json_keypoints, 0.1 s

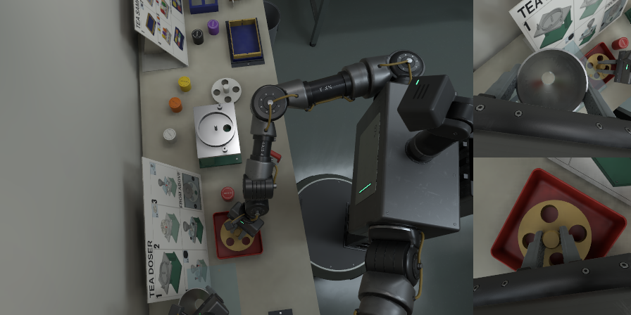R 456 209 845, 23 39 -89, 87 -50 0, 25. L 518 440 1111, 36 -25 -90, -56 -83 0, 89. Camera 410 365 2114, 7 -32 -95, -98 -18 -2
{"right": {"points": [428.5, 162.2, 952.4, 436.4, 219.9, 845.1, 475.1, 197.8, 845.3]}, "left": {"points": [474.3, 469.6, 1219.0, 487.6, 394.9, 1111.4, 548.3, 485.0, 1111.2]}}

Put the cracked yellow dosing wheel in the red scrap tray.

{"right": {"points": [427.7, 161.2, 946.1, 440.9, 216.0, 838.9, 469.3, 199.8, 839.1]}, "left": {"points": [473.7, 469.2, 1220.6, 491.0, 400.5, 1113.0, 543.5, 478.4, 1112.7]}}
